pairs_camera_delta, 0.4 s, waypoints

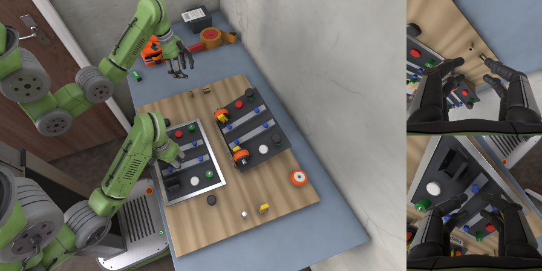R -113 90 845, 11 44 89, -89 -35 29, 22, tips 19 -19 146, 18 19 147, -18 19 147, -18 -20 146. L -75 -261 952, 36 56 75, 38 -82 43, 36, tips 18 26 146, 18 -26 147, -18 -26 146, -18 26 147. Base. Camera 856, -8 -49 -87

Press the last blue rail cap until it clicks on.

R: position x=+35 y=-44 z=-64 rotation rx=+17.1 ry=+19.9 rz=+15.4 grip=-16 thumb thumb_x=+0 thumb_y=+8 thumb_z=+0 index index_x=+0 index_y=-8 index_z=+0 middle middle_x=+0 middle_y=-8 middle_z=+0 ring ring_x=+0 ring_y=+7 ring_z=+0 | L: position x=+0 y=+0 z=+0 rotation rx=+0.0 ry=+0.0 rz=+0.0 grip=-1 thumb thumb_x=+0 thumb_y=+0 thumb_z=+1 index index_x=+0 index_y=-1 index_z=+0 middle middle_x=+0 middle_y=-1 middle_z=+0 ring ring_x=+0 ring_y=+0 ring_z=+0 | base forward=+0 left=+0 turn_left=+0.0
